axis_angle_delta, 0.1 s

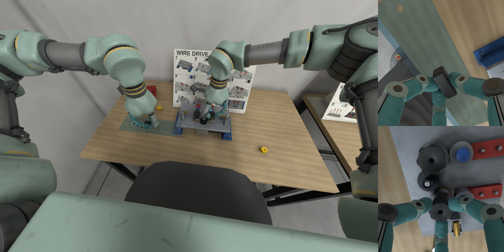R 496 -38 124, 0 0 -100, 78 -62 0, 25, tips 0 -21 145, 17 9 146, -17 11 145. L 362 194 172, 0 0 -100, 100 0 0, 9, tips 0 19 146, 7 -6 143, -6 -6 143. Base. Camera 100 11 542, 60 8 -80, 14 -99 0

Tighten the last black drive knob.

right position: 0.0 0.0 0.1; rotation: 0.00 0.00 -1.00 39.0; gripper: 1.0; thumb: 0.0 2.3 -1.3; index: -2.9 -1.5 -2.0; middle: 2.7 -1.8 -1.9
left position: 0.0 0.0 0.0; gripper: 1.0; thumb: 0.0 -3.0 -1.9; index: -0.6 2.1 -1.0; middle: 0.5 2.1 -1.0
